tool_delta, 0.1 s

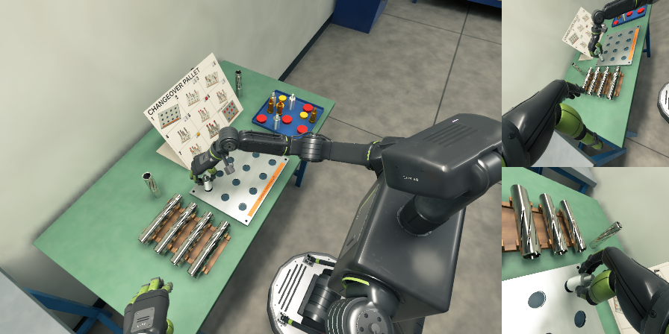R -174 891 536, -1 100 0, -97 -1 -23, 23, tips 15 25 124, 24 62 125, 7 65 125, -10 42 56, -22 42 51. L -171 640 60, 0 100 1, 25 1 -97, 96, tips 15 12 123, 21 -106 124, 4 -106 125, -13 -107 122, -28 -104 102. Base. Camera 977, 0 83 56, 100 0 0

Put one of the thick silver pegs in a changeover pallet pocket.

R500499505500500500485t503524492i498488496m499488495r500500500l500500500 L500500500500500500500 B500500500
